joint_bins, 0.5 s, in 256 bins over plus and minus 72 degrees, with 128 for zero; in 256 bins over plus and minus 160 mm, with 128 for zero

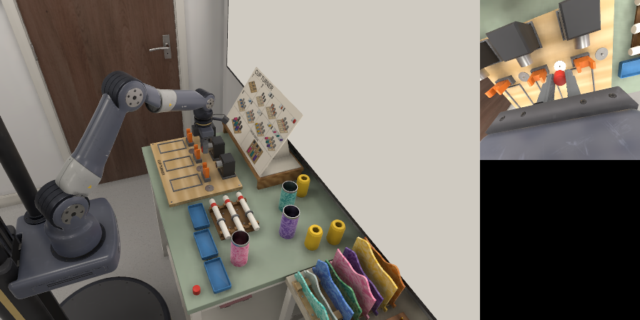R joints -27 49 62 0 69 28, 558 253 129, -1 -1 -100, -1 -100 1, 23. Torso joints 538. Base. Camera 260 -776 977, 31 70 -65, 93 -37 5

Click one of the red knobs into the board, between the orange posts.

111 142 105 128 137 145 0 128 128 128 128
